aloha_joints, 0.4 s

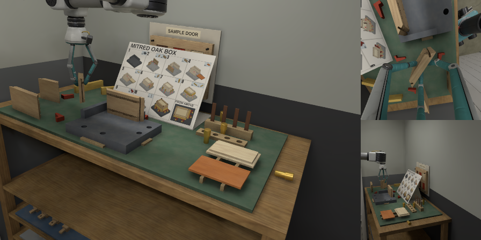R joints 85 38 -93 111 83 -86 -44, 546 -108 148, 1 0 -100, -45 89 0, 25, tips 0 -17 200, 17 10 200, -17 10 201. Torso joints 472. Base. Camera -431 -625 456, 92 11 -39, 15 -99 8
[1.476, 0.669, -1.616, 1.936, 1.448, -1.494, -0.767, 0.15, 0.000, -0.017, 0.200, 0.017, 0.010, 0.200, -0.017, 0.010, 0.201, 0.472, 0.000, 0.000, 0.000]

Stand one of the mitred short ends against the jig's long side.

[1.517, 0.910, -1.571, 2.173, 1.515, -1.551, -0.113, 0.06, 0.000, -0.006, 0.196, 0.014, 0.001, 0.197, -0.015, 0.002, 0.199, 0.473, 0.000, 0.000, 0.000]
